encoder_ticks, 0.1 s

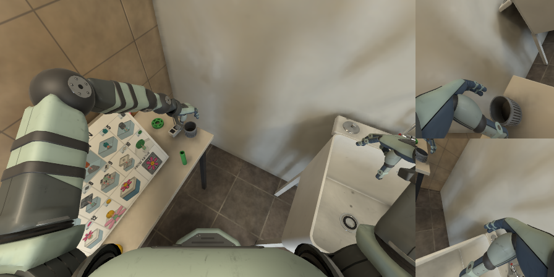R joints 144 11 -75 128 -66 -3 -47, 341 -447 259, 0 0 -100, 100 0 0, 81, tips 13 -11 103, 20 89 104, 5 90 105, -8 34 56. L joints 107 10 24 77 -3 -7 -52, 605 80 88, 1 1 -100, -71 70 0, 76, tips 13 5 104, 20 -83 105, 5 -84 105, -8 -34 56. Torso joints 781. Base. Head 0 57. Camera 125 -2 701, 54 0 -84, 0 -100 0
3690,2169,1190,3509,1300,2017,1510,81,13,-11,103,20,89,104,5,90,105,-8,34,56,3270,2166,2318,2929,2016,1972,1455,76,13,5,104,20,-83,105,5,-84,105,-8,-34,56,781,0,0,2048,2048,2699

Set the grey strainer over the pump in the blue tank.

3690,2168,1191,3508,1300,2018,1511,81,13,-10,103,19,89,104,5,90,105,-9,34,56,3239,2157,2314,2905,2010,1982,1450,76,13,5,104,20,-83,105,5,-83,105,-9,-34,55,781,0,0,2048,2046,2698
